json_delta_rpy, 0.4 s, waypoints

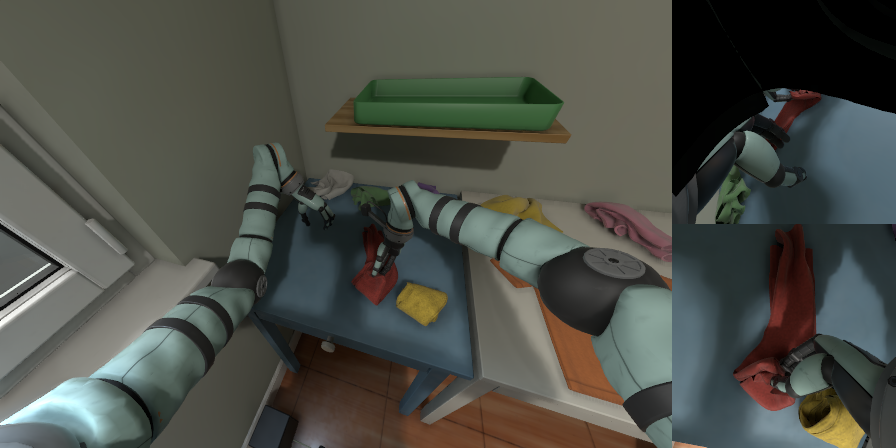R 549 60 777, -69 35 -63, 56 -29 -78, 0, tips 14 35 104, 18 47 105, 4 47 104. L 625 238 842, 0 0 -100, 0 100 0, 40, tips 13 -13 104, 18 -65 105, 4 -66 105. Base. Head 17 29. Camera 219 28 1259, 68 26 -68, 29 -96 -8

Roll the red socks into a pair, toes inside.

{"right": {"position": {"x": 1.1, "y": -1.1, "z": 0.8}, "rotation": {"roll": 0.0, "pitch": 0.0, "yaw": 0.1}, "grip": 0.07, "thumb": {"thumb_x": -1.0, "thumb_y": -4.9, "thumb_z": 1.0}, "index": {"index_x": 0.2, "index_y": 2.0, "index_z": 0.0}, "middle": {"middle_x": 0.0, "middle_y": 2.9, "middle_z": 1.0}}, "left": {"position": {"x": -0.1, "y": 0.1, "z": 0.0}, "thumb": {"thumb_x": 0.2, "thumb_y": 0.0, "thumb_z": 0.0}, "index": {"index_x": 0.0, "index_y": 0.7, "index_z": 0.0}, "middle": {"middle_x": 0.0, "middle_y": -0.1, "middle_z": 0.0}}}
